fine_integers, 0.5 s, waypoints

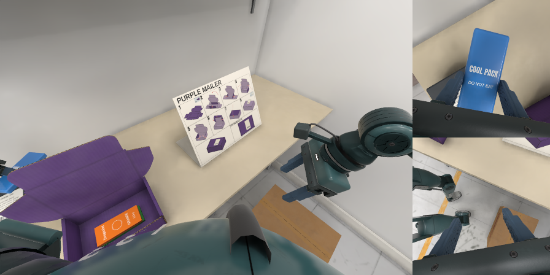R 344 -146 215, 3 38 -93, 100 -6 0, 71. L 259 639 150, 34 4 -94, 10 -100 -1, 60. Base. Head 11 46. Camera 109 16 582, 68 13 -72, 19 -98 0
34392,-14558,21466,-20758,-19499,-4112,7141,25854,63940,15014,-30665,-1496,-5399,5958,0,0,0,1874,8028

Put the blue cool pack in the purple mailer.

34379,-14622,21464,-20760,-19495,-4140,7141,25850,63885,15105,-30648,-1499,-5401,5374,-5780,-659,3112,1859,7997
